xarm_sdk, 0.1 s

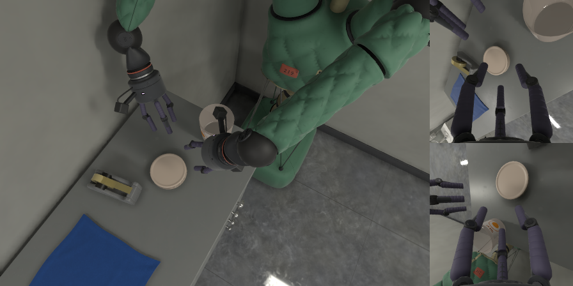R 618 -255 140, 29 50 -82, 55 -79 -29, 57. L 647 -131 138, 3 -57 -82, -89 37 -28, 57. Camera 862 38 824, -35 -20 -91, -50 86 1
right.set_servo_cartesian([618.1, -254.6, 140.3, -160.8, -29.9, 25.0])
right.set_gripper_position(477)
left.set_servo_cartesian([647.3, -130.8, 138.0, -161.1, -29.5, -122.0])
left.set_gripper_position(474)

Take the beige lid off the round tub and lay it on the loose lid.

finish()
